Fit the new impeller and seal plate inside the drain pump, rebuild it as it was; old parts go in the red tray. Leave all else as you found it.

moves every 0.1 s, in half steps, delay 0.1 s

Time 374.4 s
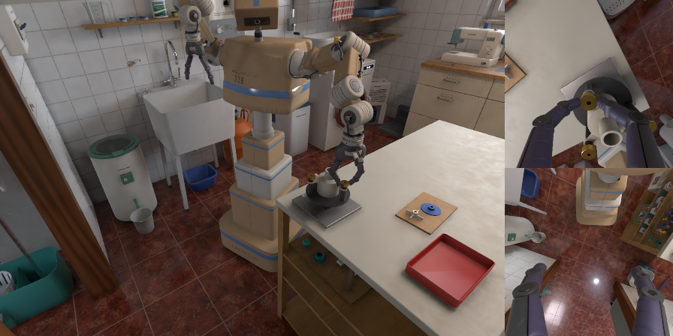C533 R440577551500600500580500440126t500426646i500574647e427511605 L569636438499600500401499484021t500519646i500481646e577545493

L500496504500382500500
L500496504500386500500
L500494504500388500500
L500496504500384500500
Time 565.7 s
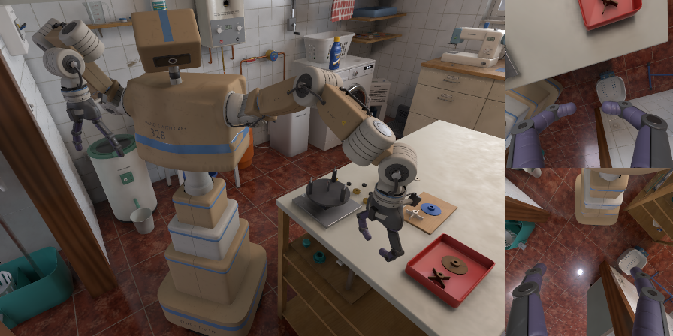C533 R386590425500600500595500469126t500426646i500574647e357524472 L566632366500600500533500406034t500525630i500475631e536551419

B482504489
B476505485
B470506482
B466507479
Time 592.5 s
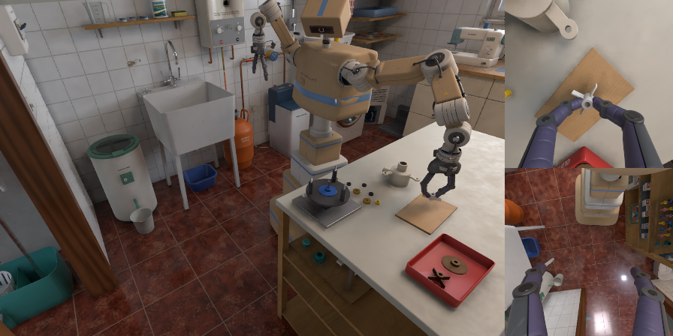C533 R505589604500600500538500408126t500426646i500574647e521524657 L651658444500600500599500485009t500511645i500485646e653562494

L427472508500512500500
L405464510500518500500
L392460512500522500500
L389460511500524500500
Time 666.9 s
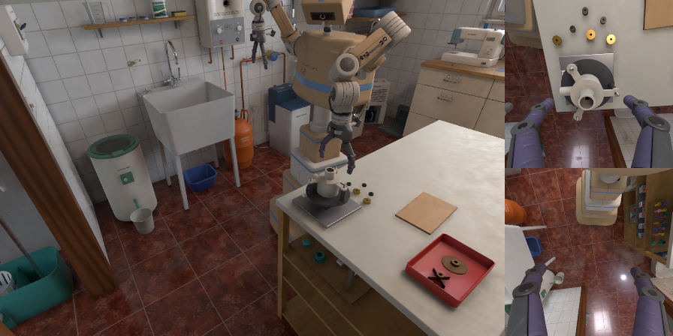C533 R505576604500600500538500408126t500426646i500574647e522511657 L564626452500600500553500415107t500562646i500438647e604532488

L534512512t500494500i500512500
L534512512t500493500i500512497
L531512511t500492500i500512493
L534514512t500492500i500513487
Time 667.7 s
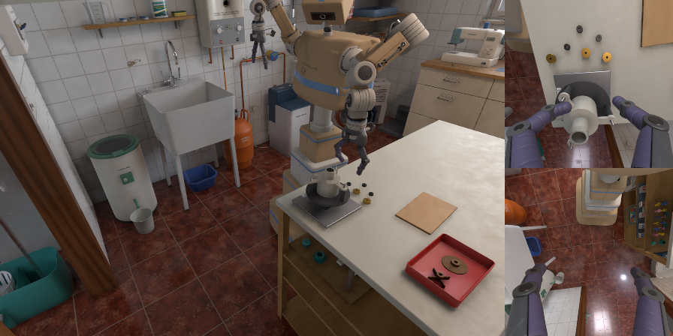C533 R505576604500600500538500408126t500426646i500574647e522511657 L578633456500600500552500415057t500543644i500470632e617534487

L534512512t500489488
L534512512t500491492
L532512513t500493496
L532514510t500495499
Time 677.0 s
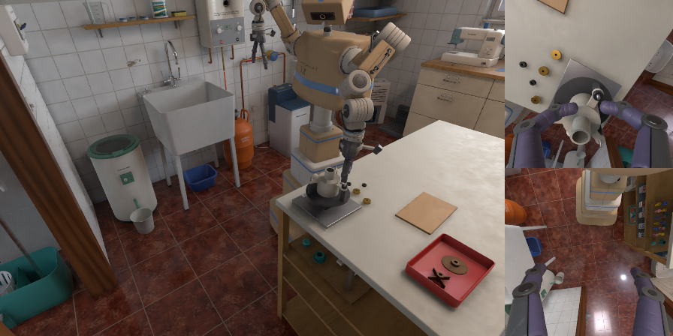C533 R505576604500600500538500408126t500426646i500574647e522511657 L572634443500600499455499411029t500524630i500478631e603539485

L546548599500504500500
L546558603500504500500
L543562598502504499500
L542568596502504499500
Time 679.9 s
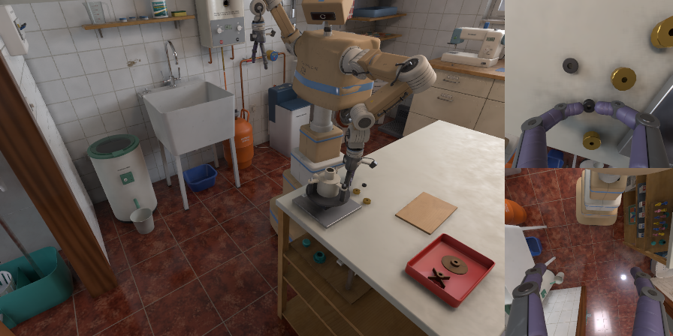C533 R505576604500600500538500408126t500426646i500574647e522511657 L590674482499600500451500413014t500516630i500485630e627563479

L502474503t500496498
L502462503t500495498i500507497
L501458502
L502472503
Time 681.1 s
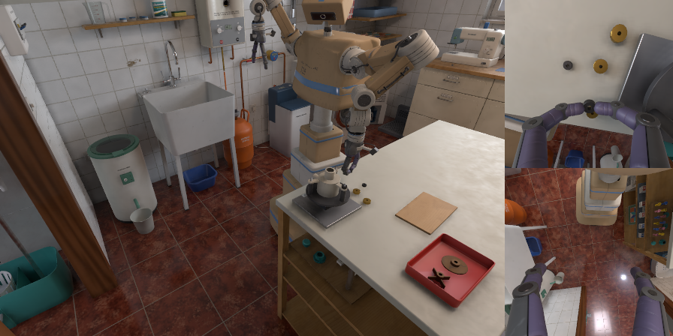C533 R505576604500600500538500408126t500426646i500574647e522511657 L588654480500600500428500431012t500515629i500486630e625545483

L436412451502594499500e444440524
L432432448500584500500
L437450452501568502500
L457482470501542502500
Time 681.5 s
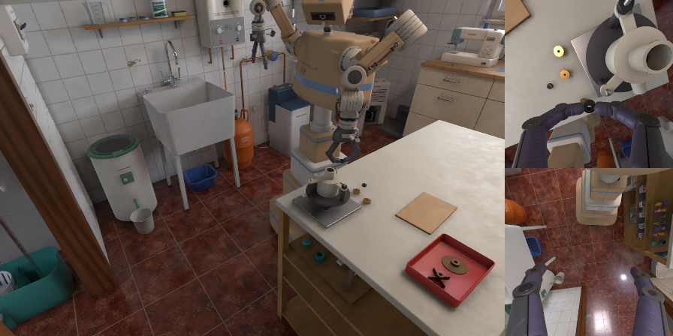C533 R505576604500600500538500408126t500426646i500574647e522511657 L576638470501600500402501482012t500515629i500486630e615532488

L479506485498522501500
L495510496498508501500
L500502500
hold
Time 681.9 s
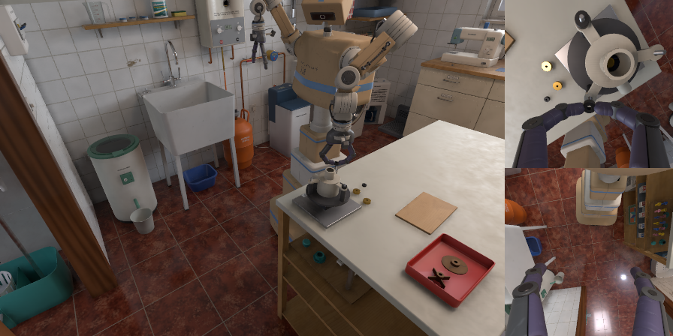C533 R505576604500600500538500408126t500426646i500574647e522511657 L569637465500600501400500503012t500515629i500486630e608532489

hold
L500500504
hold
L499502503
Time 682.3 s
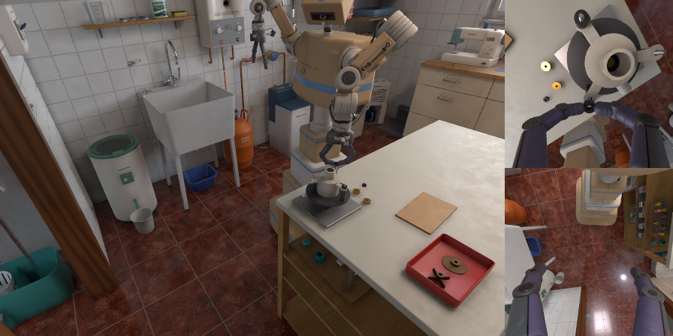C533 R505576604500600500538500408126t500426646i500574647e522511657 L569638466500600500400500503012t500515629i500486630e608532488

L501502502
L502502503
L502502503
L502504503
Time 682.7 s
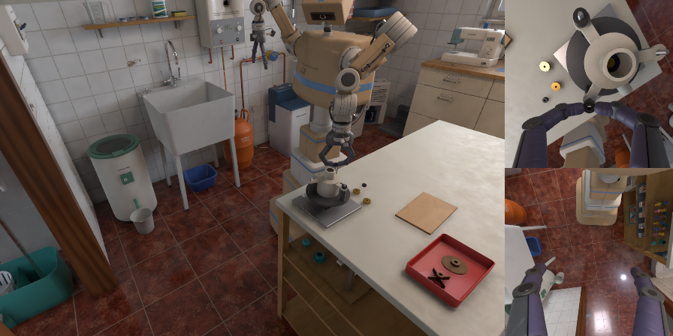C533 R505576604500600500538500408126t500426646i500574647e522511657 L569639466500600500400500503012t500515629i500486630e608533488

L501506502
L501508502
L502508503
L502508503
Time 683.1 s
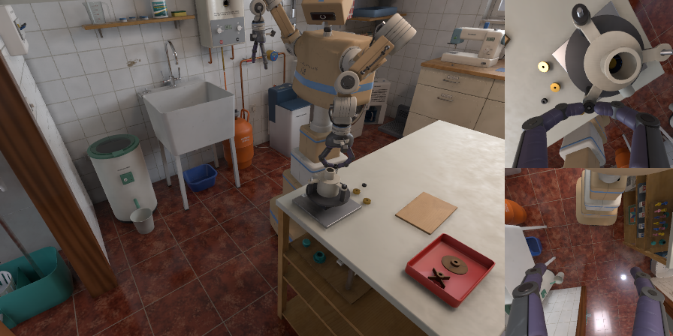C533 R505576604500600500538500408126t500426646i500574647e522511657 L569641465500600500400500503012t500515629i500487630e607534487

L502508503
hold
L501498502498502501500
hold
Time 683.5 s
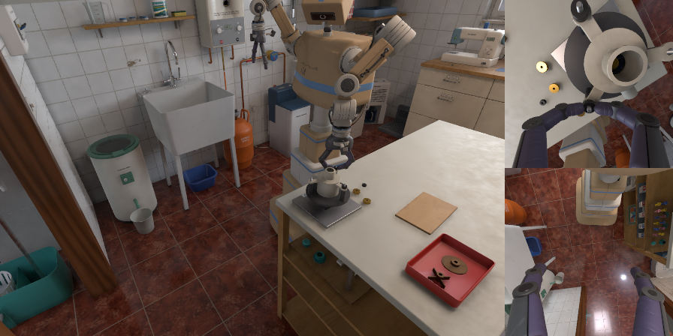C533 R505576604500600500538500408126t500426646i500574647e522511657 L569643465500600501400500503012t500515629i500486630e607535487

hold
Lt500497499i500506497
Lt500499500i500502499
Lt500501500i500499500
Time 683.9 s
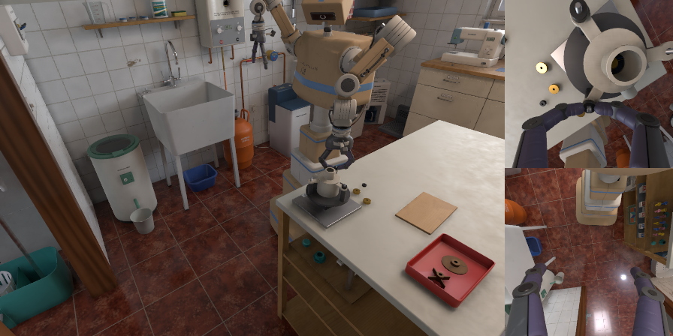C533 R505576604500600500538500408126t500426646i500574647e522511657 L569643465500600500400500504012t500515629i500486630e607535487

L502494503t500503500i500497500
L502478503t500505500i500495500
L502460503t500508501i500492500
L511454507500498500500t500505501
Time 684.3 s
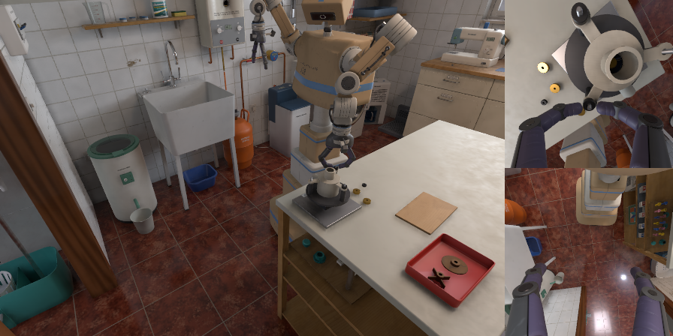C533 R505576604500600500538500408126t500426646i500574647e522511657 L569641465500600500400500504018t500519629i500484630e608534487

L525462513500494500500
L547492522500490500500i500499501
L568524528500488500500
L582548533502484499500
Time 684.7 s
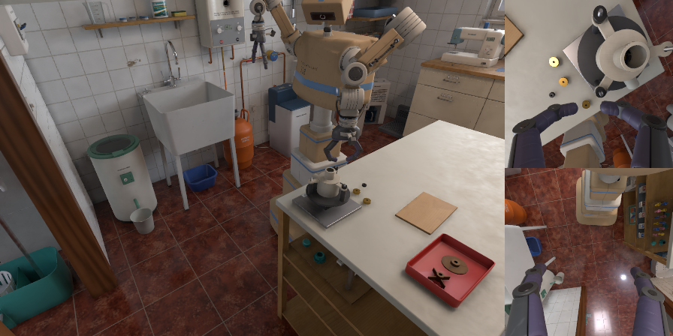C533 R505576604500600500538500408126t500426646i500574647e522511657 L576636468499600500400499499029t500524630i500477630e615530489

L586558535501480497500
L585566536499480498500
L579570535500480500500
L570578532500482500500
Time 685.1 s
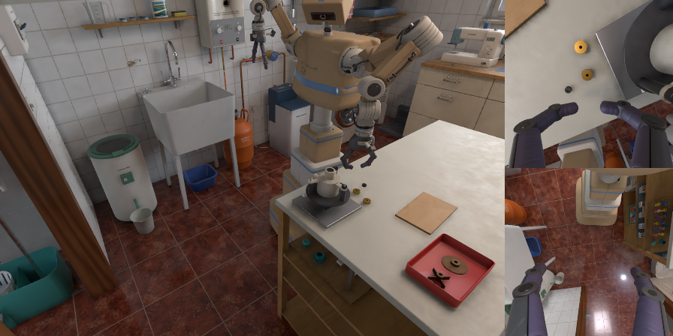C533 R505576604500600500538500408126t500426646i500574647e522511657 L594650475500600500401500485029t500524630i500478631e628536488

L557578526499484498500
L537564517499488498500
L519546507
L508522505500498500500
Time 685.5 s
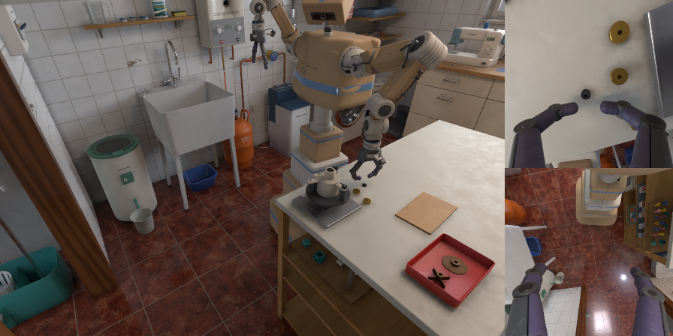C533 R505576604500600500538500408126t500426646i500574647e522511657 L604665479500600500403500474029t500524630i500478631e633547484

hold
hold
hold
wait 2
L498498501
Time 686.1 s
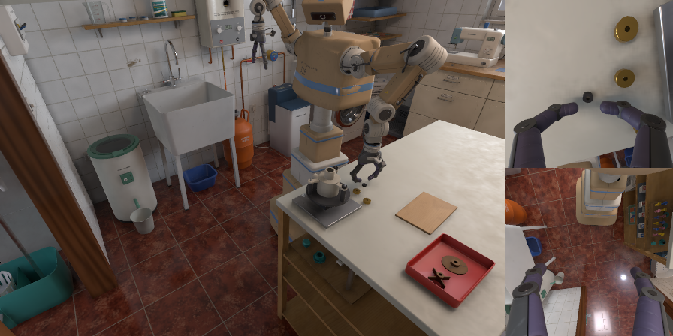C533 R505576604500600500538500408126t500426646i500574647e522511657 L605667479500600500403500474029t500524630i500478631e633549484

hold
L501496502
hold
hold
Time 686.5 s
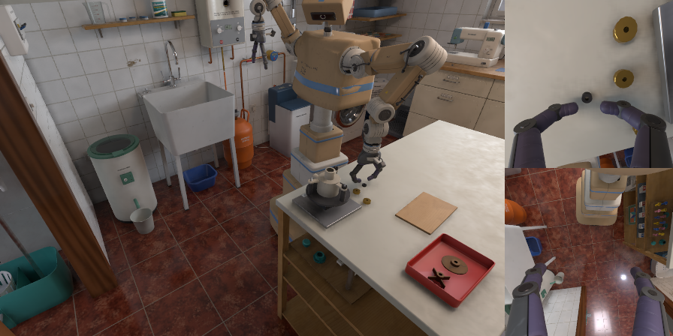C533 R505576604500600500538500408126t500426646i500574647e522511657 L604668479500600500403500474029t500524630i500478631e633550483

hold
L503514501t500498499i500503499
L506530501498498501500t500495498i500506497
L506530501t500498499i500502499
L504520502t500500501i500499501
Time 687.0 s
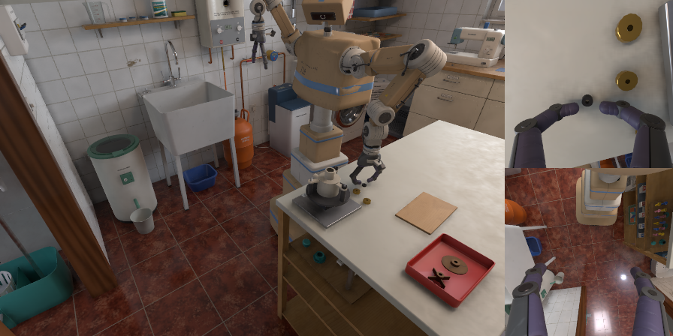C533 R505576604500600500538500408126t500426646i500574647e522511657 L605671479500600500404500474025t500522629i500480630e633553483

L501508502
Lt500501501
hold
Li500498501
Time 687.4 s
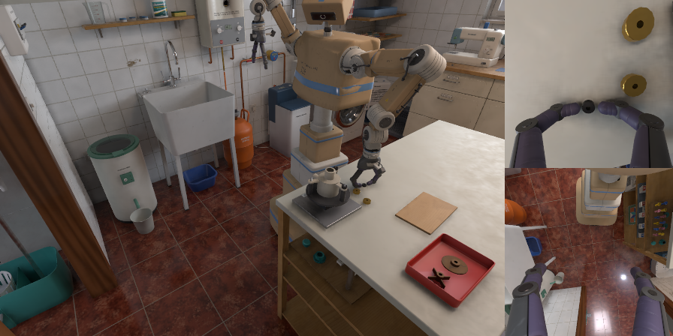C533 R505576604500600500538500408126t500426646i500574647e522511657 L605674479500600500404500473024t500521630i500480630e633555482

Lt500496501i500504501
hold
L501500502500502500500t500496500
Lt500497500i500505500
L502500503500500500500t500497500i500505500
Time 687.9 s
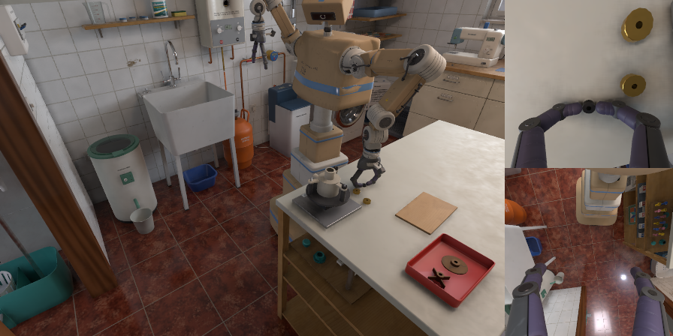C533 R505576604500600500538500408126t500426646i500574647e522511657 L605674479500600500403500474017t500517630i500483630e633555482

Lt500502500i500501500
Lt500500499i500503499
Lt500498498i500506497
L499498503t500496498i500506497
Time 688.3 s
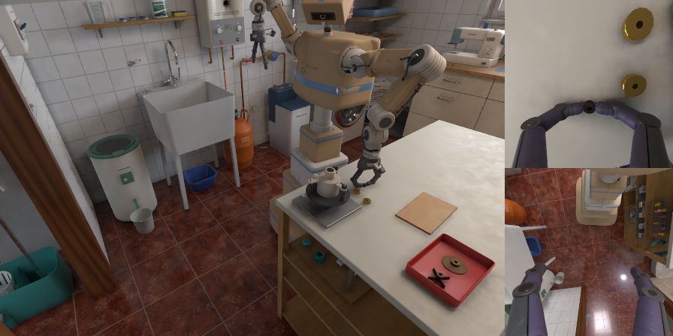C533 R505576604500600500538500408126t500426646i500574647e522511657 L605674479500600500403500474015t500517629i500485630e633555482

L499486503t500495498i500507497
L500474504i500506498
L502464503
L502460503i500507498
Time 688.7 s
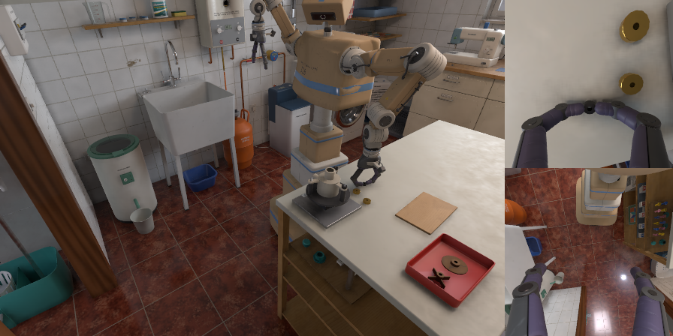C533 R505576604500600500538500408126t500426646i500574647e522511657 L605672479500600500404500474013t500516629i500486629e633553483

L501472502
L501488502
Lt500495498i500508496
hold
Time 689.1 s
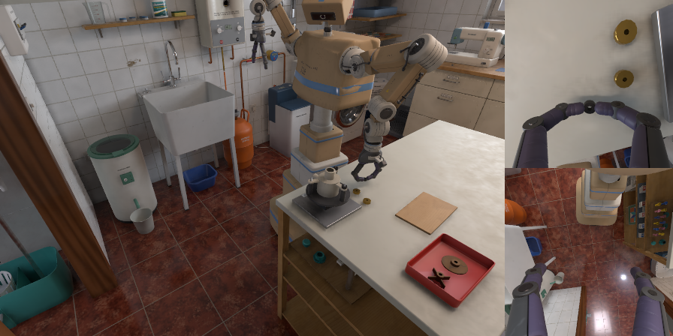C533 R505576604500600500538500408126t500426646i500574647e522511657 L605667479500600500403500474012t500516629i500487630e633548484

L502494503
L499476503500504500500
L494456499500510500500e490464511
L480432491500522500500e483446518
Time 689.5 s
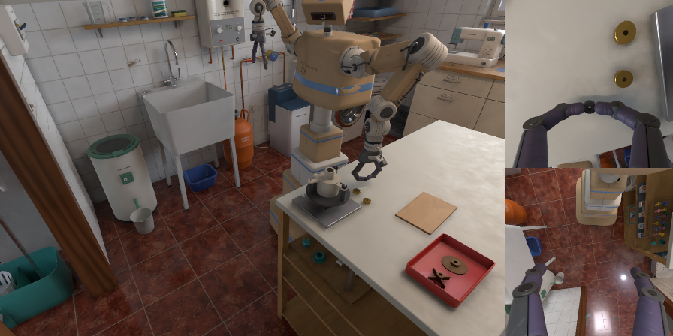C533 R505576604500600500538500408126t500426646i500574647e522511657 L605665479500600500403500475012t500516629i500487630e633546485

L464414485500530500500
L445412476500538500500
L429420467502544499500
L419432459502548499500
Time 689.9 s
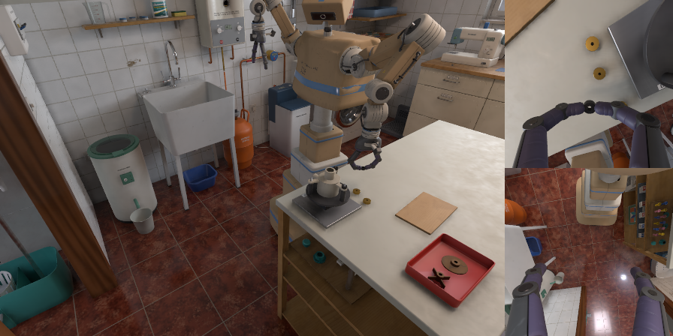C533 R505576604500600500538500408126t500426646i500574647e522511657 L597649475500600500400500495012t500516629i500487630e629534489

L414442457500550500500
L409450458498550501500
L406454456498552501500
L405460454500550500500
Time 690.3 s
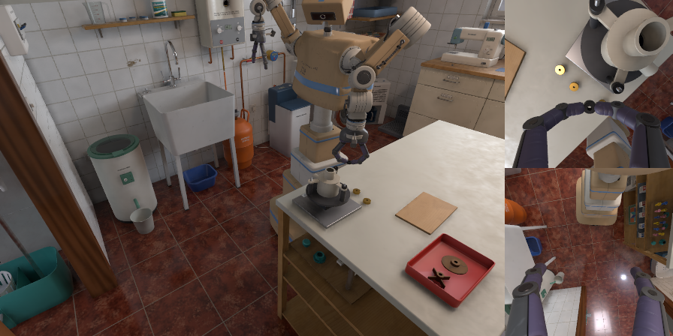C533 R505576604500600500538500408126t500426646i500574647e522511657 L579637466501600500405501531012t500516629i500487630e616530490

L405466454501548502500e408512504
L402474453499546503500e409530498
L405486454499542503500e407542499
L424508463498532501500
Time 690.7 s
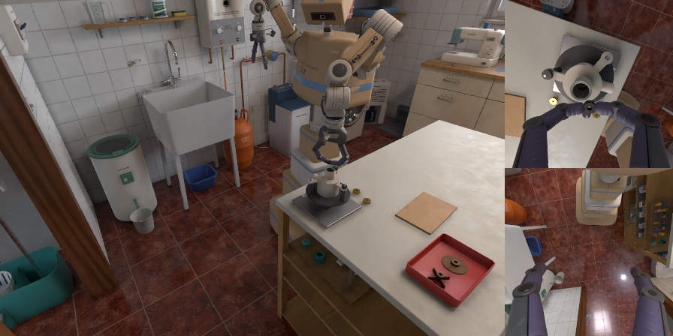C533 R505576604500600500538500408126t500426646i500574647e522511657 L560630457501600501420500560012t500516629i500487630e596532491

L445524473498524501500
L467532485498516501500
L489532493498510501500
L499520498
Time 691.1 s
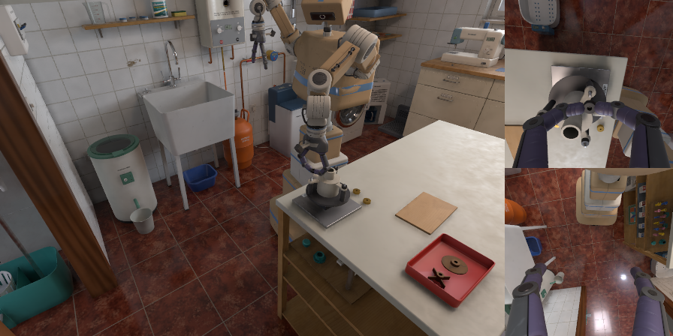C533 R505576604500600500538500408126t500426646i500574647e522511657 L545635449501600501436500577012t500516629i500487630e581541491

hold
hold
L502496503499500503500
L502496503
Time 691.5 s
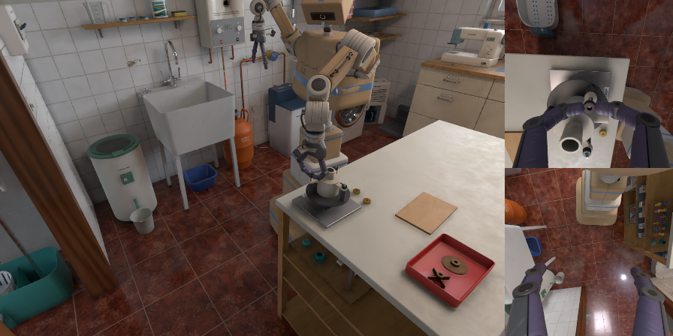C533 R505576604500600500538500408126t500426646i500574647e522511657 L544638448501600500438500578012t500516629i500487630e581543490

hold
hold
hold
L503496505
hold
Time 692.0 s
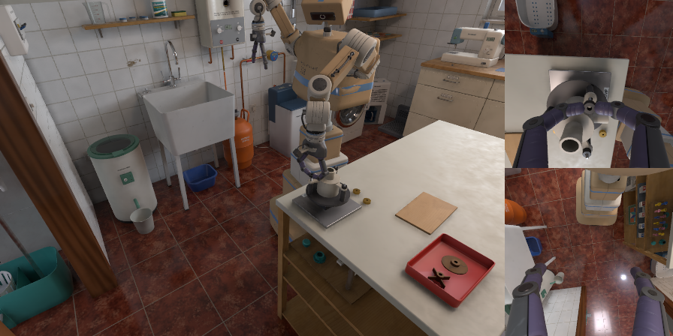C533 R505576604500600500538500408126t500426646i500574647e522511657 L544638448500600500438500578012t500516629i500487630e581542490

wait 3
L502498506
L502500506
L500502504
L501502502
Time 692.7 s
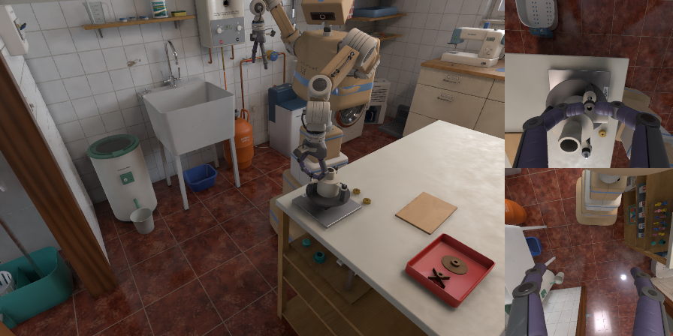C533 R505576604500600500538500408126t500426646i500574647e522511657 L544638449500600500438500578012t500516629i500487630e582542490

L502502503
L502504503
L502506503t500495499i500509495
L502506503
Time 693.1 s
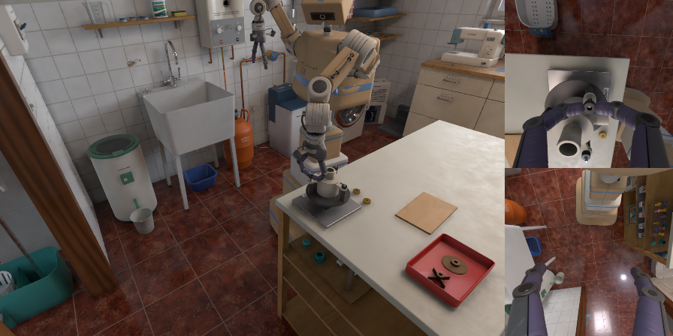C533 R505576604500600500538500408126t500426646i500574647e522511657 L544640449500600500438500578012t500516629i500487630e581543490

L502506503
L502508503
L502508503
hold
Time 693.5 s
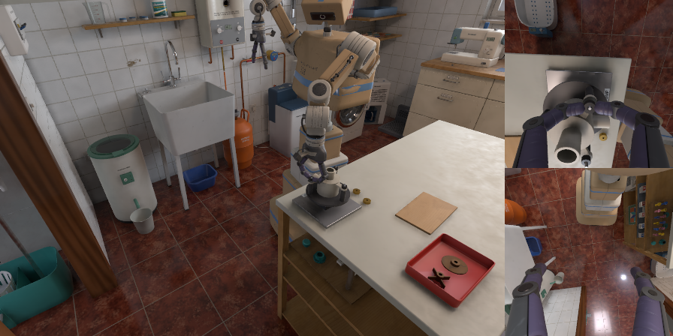C533 R505576604500600500538500408126t500426646i500574647e522511657 L544641449500600500438500578012t500516630i500487630e581544489

hold
hold
Lt500498499i500504498
Lt500500499i500501500
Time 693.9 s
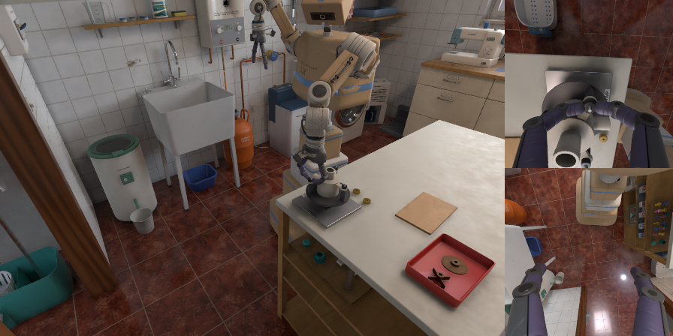C533 R505576604500600500538500408126t500426646i500574647e522511657 L544643449500600500438500578012t500516630i500487630e581545489

Lt500502500i500498500
L502494503t500504500i500496500
L500474504t500508501i500491500
L500454504t500507500
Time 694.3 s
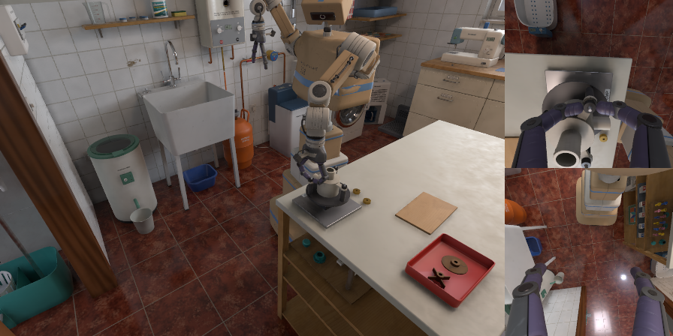C533 R505576604500600500538500408126t500426646i500574647e522511657 L545642449500600500438500578018t500519630i500484630e581545489

L502446503t500503500
L502448503499500498500i500498500
L502468503t500499500
L499486503
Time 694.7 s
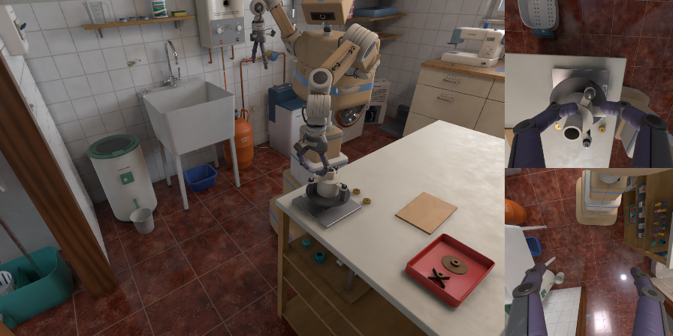C533 R505576604500600500538500408126t500426646i500574647e522511657 L544632449500600500438500578030t500524630i500477631e582539491

hold
hold
hold
Lt500505506i500494506
Lt500519514i500479515
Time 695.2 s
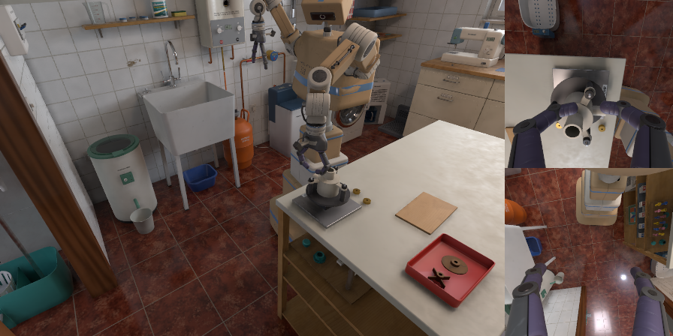C533 R505576604500600500538500408126t500426646i500574647e522511657 L544632449500600500438500578029t500523630i500477631e582539492

Lt500538516i500461516
Lt500540510i500457509
Lt500531502i500469502
Lt500516498
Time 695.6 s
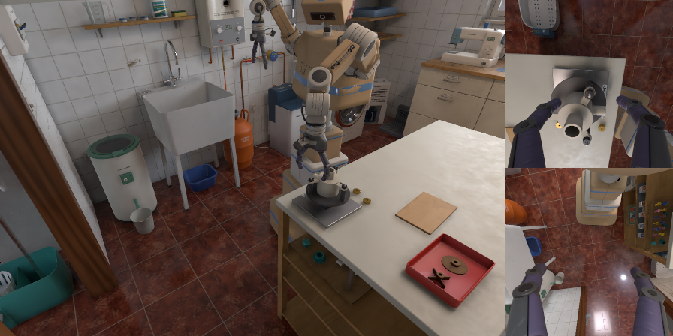C533 R505576604500600500538500408126t500426646i500574647e522511657 L544632449500600500438500578101t500559648i500441648e582539492

hold
hold
L505480508500486500500t500495500i500506500
L511464514500472500500t500487500i500512500
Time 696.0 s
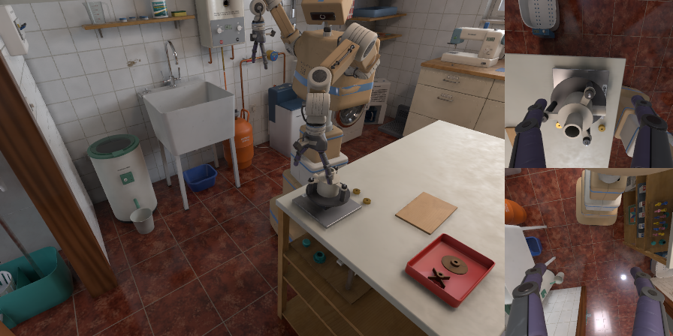C533 R505576604500600500538500408126t500426646i500574647e522511657 L544631449501600500437500578126t500574646i500426647e582539492

L520462525500462500500
L527470535500456500500t500490500i500509499
L530478540500450500500t500494500i500510499
L533486541500446500500t500495500i500510500e546490490
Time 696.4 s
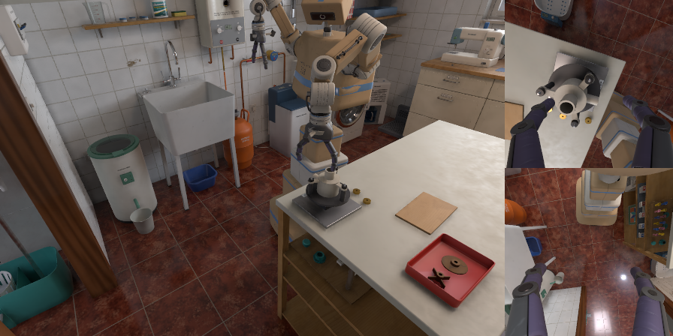C533 R505576604500600500538500408126t500426646i500574647e522511657 L548625454500600500417500556103t500560646i500440647e588533493

L534492542500444500500t500495500i500511500
L534494542500440500500t500494500i500512500
L534496542502438499500t500493500i500511500
L534500542502436499500t500492500i500512500
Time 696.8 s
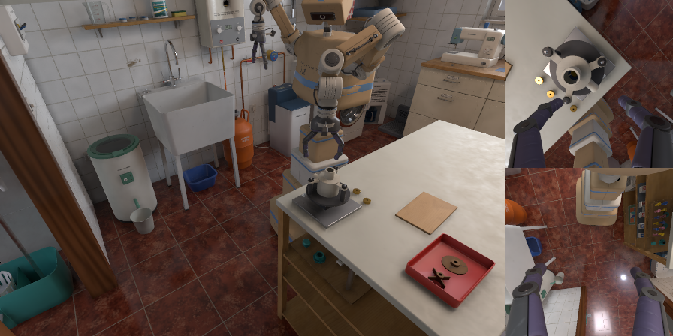C533 R505576604500600500538500408126t500426646i500574647e522511657 L555624462499600499401500516083t500553646i500453647e600530491

L534502542502434499500t500492500i500512500
L534502542500432500500t500493500i500512500
L534506542499430498500t500493500i500510500
L533510541501430497500t500493500i500505500
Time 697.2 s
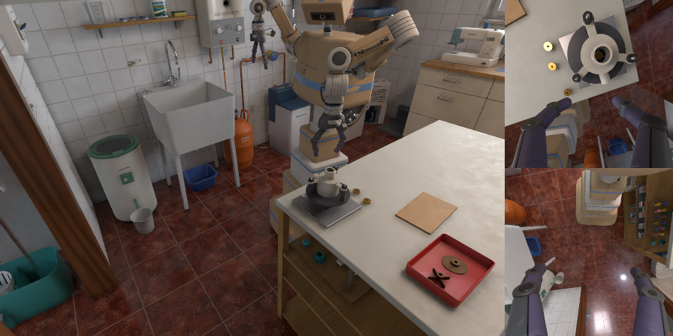C533 R505576604500600500538500408126t500426646i500574647e522511657 L562625471499600499406499467060t500543646i500467647e610532488

L532514539502428499500t500489500i500504500
L531518537500430500500t500488500
L528524537500430500500t500498499i500507498
L527528535500428500500t500496500i500501500
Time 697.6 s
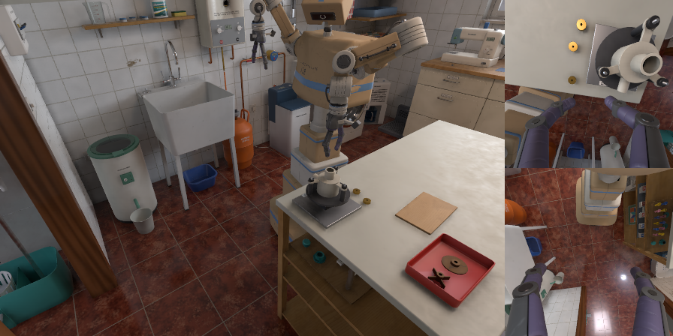C533 R505576604500600500538500408126t500426646i500574647e522511657 L569629479500600499435499424043t500531646i500472647e618536486

L524532530500430500500
L523536528500430500500
L519540523502434499500
L517542520500434500500i500499500
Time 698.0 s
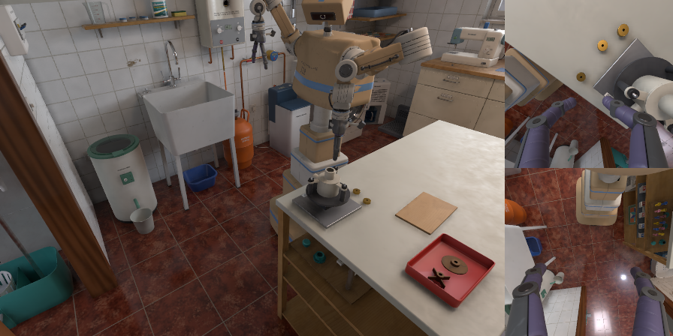C533 R505576604500600500538500408126t500426646i500574647e522511657 L574637485500600499480499402039t500529646i500473647e622542484

L513544518500436500500
L512544516500438500500
L510546512500440500500
L506546510501446502500
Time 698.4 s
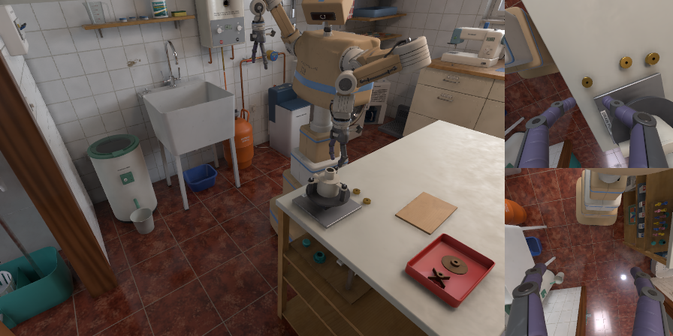C533 R505576604500600500538500408126t500426646i500574647e522511657 L576647488501600500527500404040t500529646i500472647e621548481

L505548508498448501500
L504546507498452501500
L503542505500458500500
L502534503500468500500
